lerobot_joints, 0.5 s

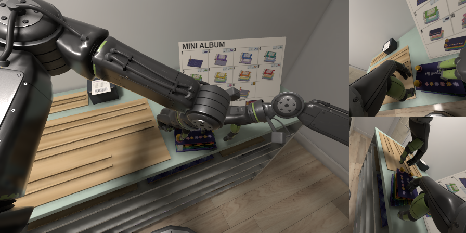R joints 76 56 -81 109 110 -45 -39, 438 -101 850, 7 25 -97, 18 95 25, 67, tips 15 6 124, 23 88 125, 6 87 124, -10 40 66, -21 39 59. L joints 115 8 -106 114 84 -100 142, 397 29 897, 2 3 -100, -76 -65 -4, 33, tips 15 -23 124, 24 -71 125, 6 -71 125, -10 -40 66, -21 -39 60. Torso joints 301. Base. Head 6 46. Camera 99 6 1271, 70 7 -72, 10 -100 0
{"right_j1.pos": 75.8, "right_j2.pos": 55.8, "right_j3.pos": -80.7, "right_j4.pos": 109.2, "right_j5.pos": 110.2, "right_j6.pos": -45.2, "right_j7.pos": -38.7, "right_grip.pos": 69, "right_thumb_x.pos": 15.2, "right_thumb_y.pos": 5.7, "right_thumb_z.pos": 124.4, "right_index_x.pos": 23.3, "right_index_y.pos": 87.8, "right_index_z.pos": 124.9, "right_middle_x.pos": 6.4, "right_middle_y.pos": 86.9, "right_middle_z.pos": 124.4, "right_ring_x.pos": -9.7, "right_ring_y.pos": 40.1, "right_ring_z.pos": 65.7, "right_little_x.pos": -21.1, "right_little_y.pos": 38.8, "right_little_z.pos": 59.5, "left_j1.pos": 114.6, "left_j2.pos": 8.1, "left_j3.pos": -106.3, "left_j4.pos": 114.2, "left_j5.pos": 84.3, "left_j6.pos": -100.4, "left_j7.pos": 142.1, "left_grip.pos": 34, "left_thumb_x.pos": 15.3, "left_thumb_y.pos": -23.1, "left_thumb_z.pos": 124.5, "left_index_x.pos": 24.0, "left_index_y.pos": -70.7, "left_index_z.pos": 125.4, "left_middle_x.pos": 6.4, "left_middle_y.pos": -71.1, "left_middle_z.pos": 125.3, "left_ring_x.pos": -9.7, "left_ring_y.pos": -40.0, "left_ring_z.pos": 65.8, "left_little_x.pos": -21.1, "left_little_y.pos": -39.5, "left_little_z.pos": 59.8, "t1.pos": 300.6, "forward.pos": 0.0, "left.pos": 0.0, "turn_left.pos": 0.0, "pan.pos": 5.7, "tilt.pos": 45.8}

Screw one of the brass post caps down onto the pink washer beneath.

{"right_j1.pos": 75.8, "right_j2.pos": 54.5, "right_j3.pos": -82.4, "right_j4.pos": 108.3, "right_j5.pos": 108.2, "right_j6.pos": -46.2, "right_j7.pos": -37.2, "right_grip.pos": 71, "right_thumb_x.pos": 15.2, "right_thumb_y.pos": 5.8, "right_thumb_z.pos": 124.5, "right_index_x.pos": 23.3, "right_index_y.pos": 87.9, "right_index_z.pos": 124.9, "right_middle_x.pos": 5.5, "right_middle_y.pos": 90.4, "right_middle_z.pos": 128.4, "right_ring_x.pos": -9.8, "right_ring_y.pos": 40.3, "right_ring_z.pos": 65.5, "right_little_x.pos": -20.8, "right_little_y.pos": 38.8, "right_little_z.pos": 59.5, "left_j1.pos": 111.3, "left_j2.pos": 4.8, "left_j3.pos": -108.4, "left_j4.pos": 110.0, "left_j5.pos": 84.0, "left_j6.pos": -100.9, "left_j7.pos": 146.5, "left_grip.pos": 34, "left_thumb_x.pos": 15.5, "left_thumb_y.pos": -22.9, "left_thumb_z.pos": 124.5, "left_index_x.pos": 24.0, "left_index_y.pos": -70.7, "left_index_z.pos": 125.4, "left_middle_x.pos": 6.4, "left_middle_y.pos": -71.5, "left_middle_z.pos": 125.3, "left_ring_x.pos": -9.8, "left_ring_y.pos": -39.9, "left_ring_z.pos": 65.7, "left_little_x.pos": -20.8, "left_little_y.pos": -39.5, "left_little_z.pos": 59.9, "t1.pos": 300.1, "forward.pos": 0.0, "left.pos": 0.0, "turn_left.pos": 0.0, "pan.pos": 5.7, "tilt.pos": 45.7}
